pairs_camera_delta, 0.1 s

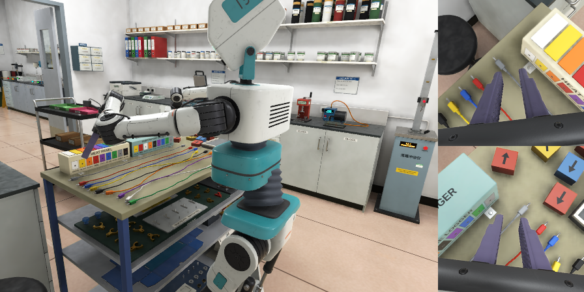R -239 -81 1560, -8 70 71, 100 6 5, 27. L -555 33 1120, -50 86 12, -32 -31 90, 27. Base. Camera 471, 4 -96 -28

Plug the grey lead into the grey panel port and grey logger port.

R: position x=+6 y=+6 z=+17 rotation rx=+0.0 ry=+8.1 rz=+2.6 | L: position x=-11 y=+13 z=-8 rotation rx=+0.6 ry=-7.8 rz=-1.8 | base forward=+0 left=+0 turn_left=+0.0
